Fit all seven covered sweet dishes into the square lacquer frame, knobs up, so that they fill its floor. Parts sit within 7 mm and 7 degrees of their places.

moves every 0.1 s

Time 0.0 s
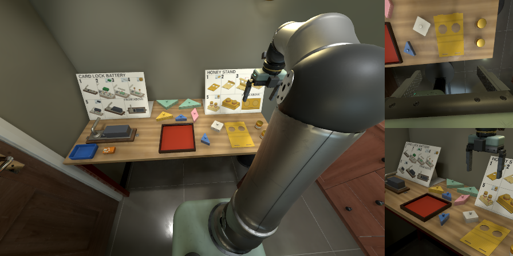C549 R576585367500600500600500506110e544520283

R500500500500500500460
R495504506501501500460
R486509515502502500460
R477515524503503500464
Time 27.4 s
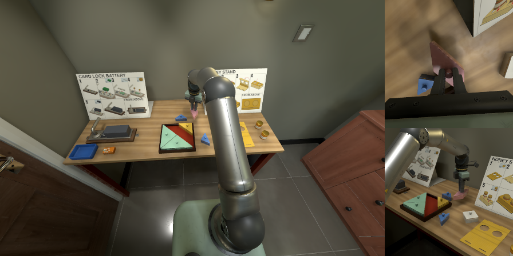C549 R506643417500600500591500458014e523553332

R473479475500468500500
R469491472500464500500
R467496470500462500500
R467499470500462500500e500489488
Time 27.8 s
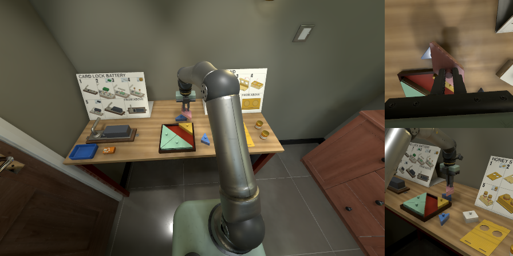C549 R494634406500600500600500506014e522545325

R467500471500462500500
R468502471499462500500
R468504471499464500500
R475509478500472500500
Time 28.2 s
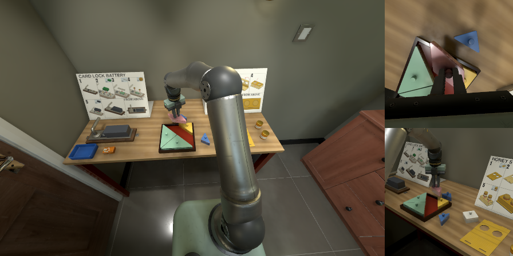C549 R479635393500600500579500561014e521541320

R486513487500483500500
R494512494500492500500
R498505498
hold
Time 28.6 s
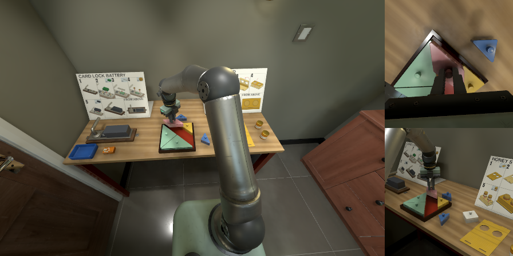C549 R473639387500600500563500578014e520541320

hold
hold
R500504500
R500508500
R500512500500499500500
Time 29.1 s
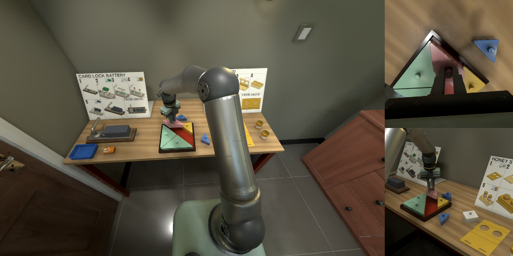C549 R473641387500600500563500578014e520542321

R500514500
R500515500
R500514500
R500511500
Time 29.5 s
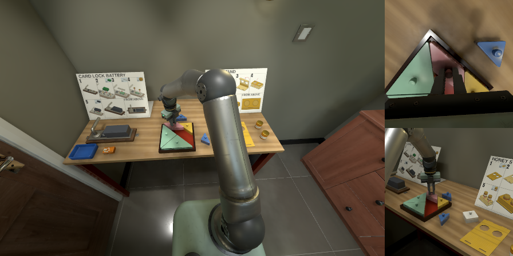C549 R474648387500600500562500578014e519544323

R500507500
hold
hold
hold
R500500500500500500522
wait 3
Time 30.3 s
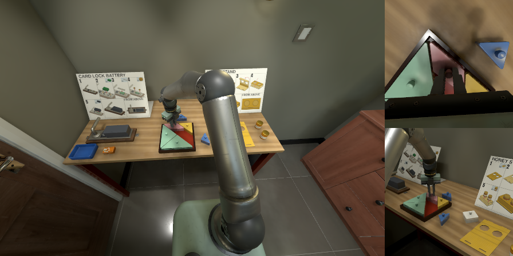C549 R473650387500600500562500578014e519545324

hold
hold
hold
hold
R501493500
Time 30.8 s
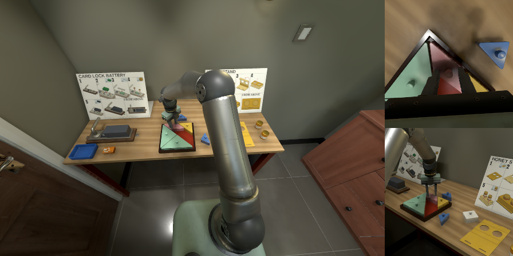C549 R473650387500600500562500578036e519545324

R503481500500501500500
R514475501500504500500
R532478502500508500500
R546485503500510500500
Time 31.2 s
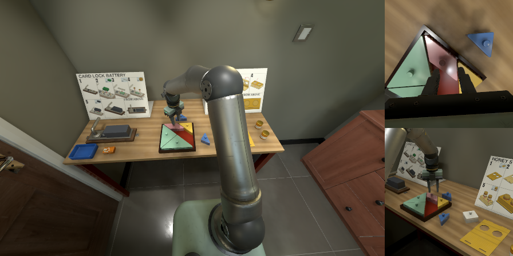C549 R481641388500600500567500574036e523540319

R550493503500511500500
R550499503499512500500
R551500503499513500500
R551500503500512500500
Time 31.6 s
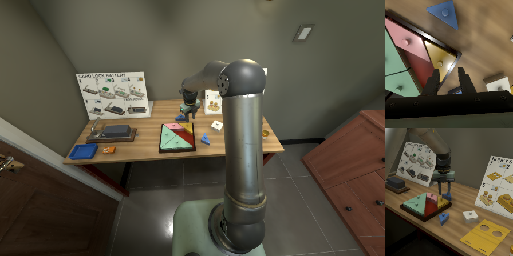C549 R503639389500600500580500560036e532536316

R551500504500512500500
R551500504500512500500
R552500503500512500500
R551501502500512500500
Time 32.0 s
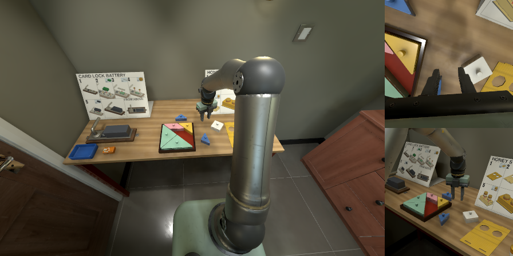C549 R526639391500600500589500545036e540534314

R549504503500511499500
R539507503500509499500
R525511502500506500500
R512510501500503500500
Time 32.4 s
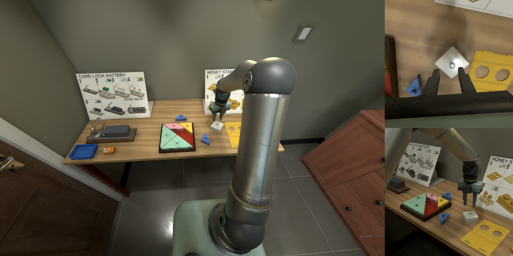C549 R543642392500600500595500532036e545535315

R505505500
hold
hold
hold
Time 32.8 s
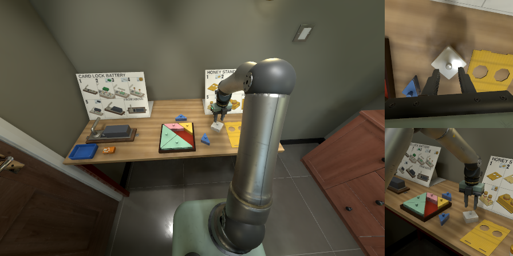C549 R545643392500600500595500531036e546535316

R500508500
R500517500
R500519500
R500515500
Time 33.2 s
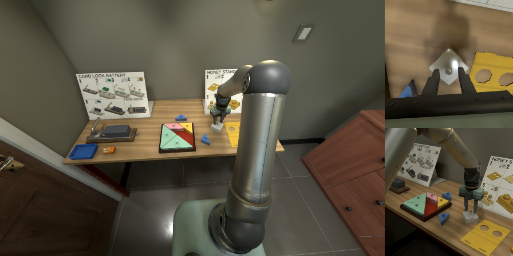C549 R545650392500600500595500531036e546537318

R500510500
R500507500
hold
hold
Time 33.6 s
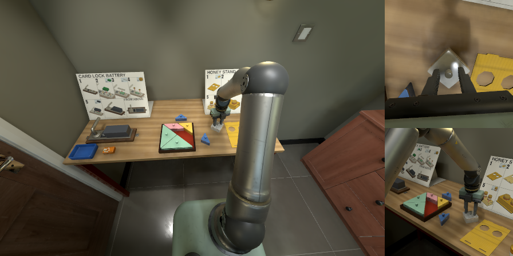C549 R545652392500600500595500531036e546539320

hold
R500500500500500500464
hold
hold
hold
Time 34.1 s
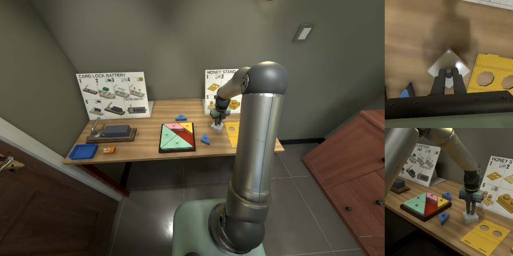C549 R545652392500600500595500531014e546539320

R500492500
R500479500
R493467497500501500500
R482461493500502500500
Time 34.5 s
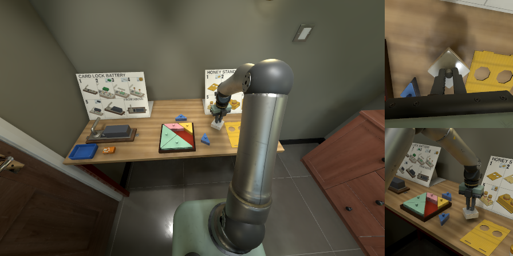C549 R543644391500600500595500530014e545535316

R469466488500503500500
R458481483500504500500
R452493481499504500500
R450498480499504500500
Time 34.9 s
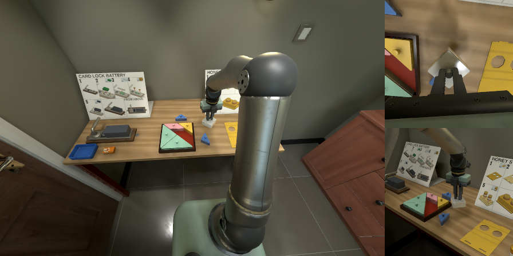C549 R526634385500600500597500525014e538530308

R450500480500504500500
R450500480500504500500
R451501481500505501500
R453505481500505501500
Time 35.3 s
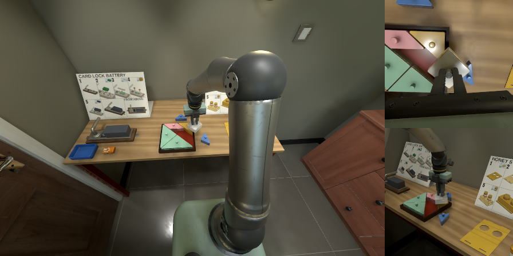C549 R504634376500600500598500518014e531528303

R462509485500503500500
R477514491
R490513496500501500500
hold
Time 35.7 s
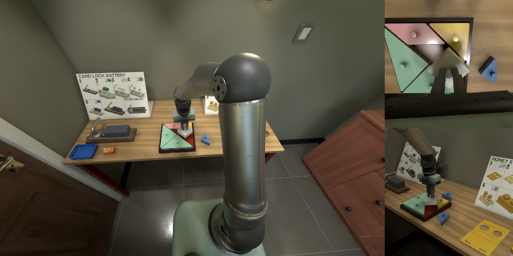C549 R492639371500600500599500515014e526529304

hold
hold
hold
R500504500
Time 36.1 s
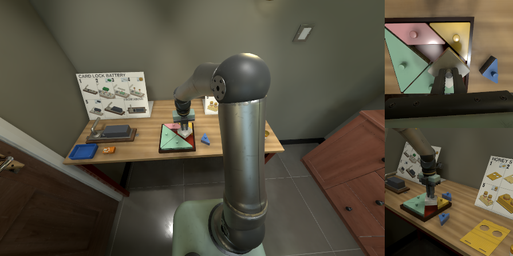C549 R492640371500600500599500515014e526529304

R500508500
R500512500
R500514500
R500515500
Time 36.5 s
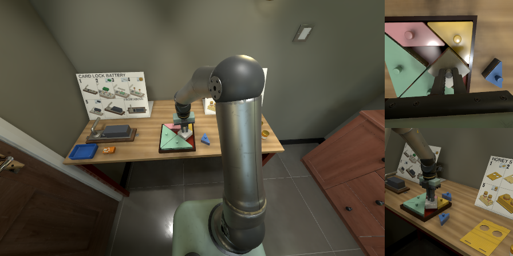C549 R492645371500600500599500515014e525531307

R500514500
R500511500
R500507500
hold
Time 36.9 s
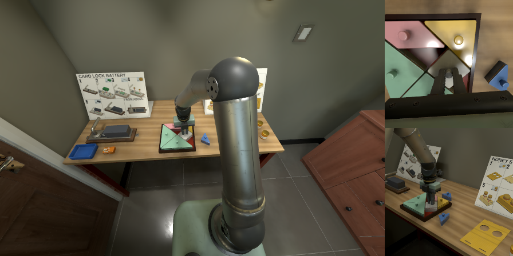C549 R492650371500600500599500515014e524532309

hold
R500501500500500500522
hold
hold
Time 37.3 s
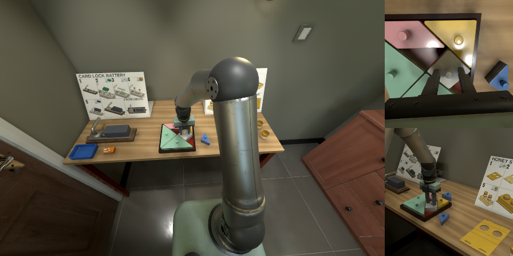C549 R492650371500600500599500515036e524533310

hold
R500498500
R501488500
R505479499500502500500
R519476496500509500500
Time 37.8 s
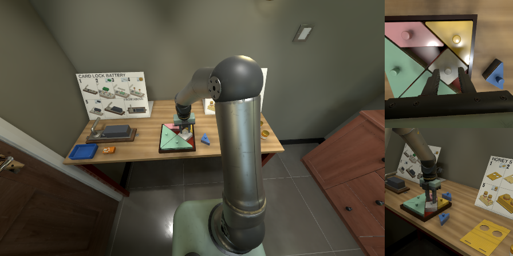C549 R493645371500600500599500513036e525531307

R533479493500516500500
R541487492500520500500
R544496491499521500500
R543502491499520500500
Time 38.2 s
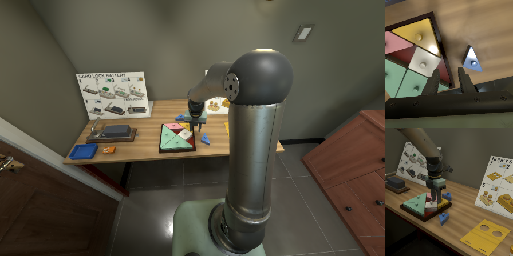C549 R510639368500600500599500485036e531526299

R539505492500519500500
R528509494500514500500
R515510497500507500500
R506507499
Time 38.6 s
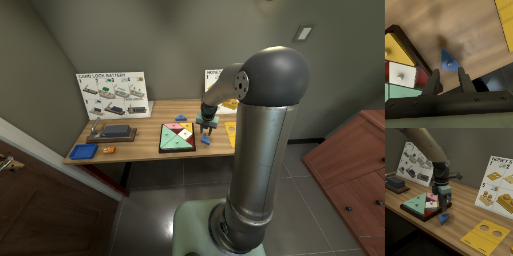C549 R523642365500600500594500465036e534525297

R502503500500501499500
R500500500
R499500500500500500500
R500501500
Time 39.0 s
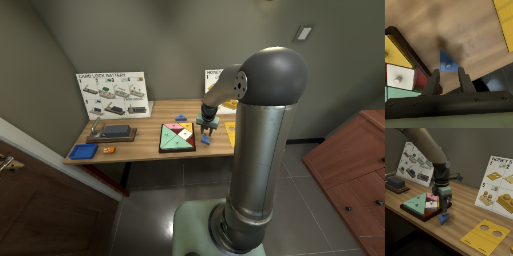C549 R523643365500600500593500464036e534525298

R500509500
R500516500
R500518500
R500515500
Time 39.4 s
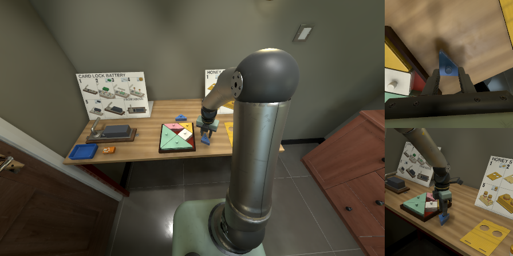C549 R523649365500600500593500464036e534527301

R500510500
R500506500
R500503500
hold
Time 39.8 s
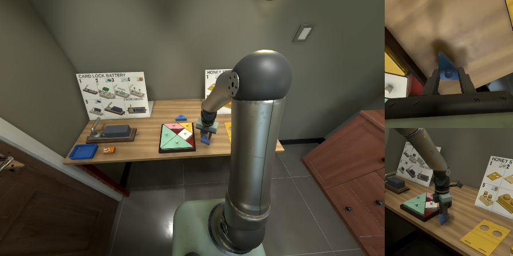C549 R523652365500600500593500464036e533528303

hold
hold
R500500500500500500464
hold
hold
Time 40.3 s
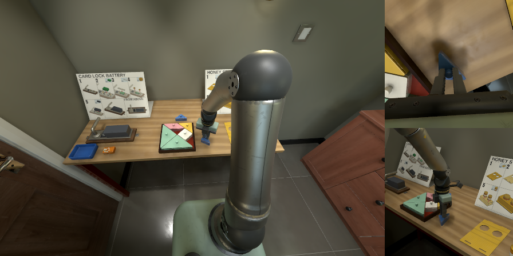C549 R523652365500600500593500464013e533528303

hold
R500493500
R500482500
R495470502500496500500
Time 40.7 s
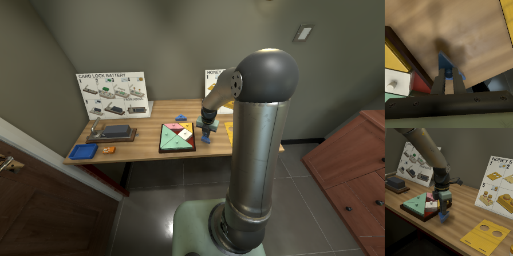C549 R523648365500600500593500464013e534526301

R486463504500488500500
R475466507500478500500
R465478511500469500500
R459491513500464500500
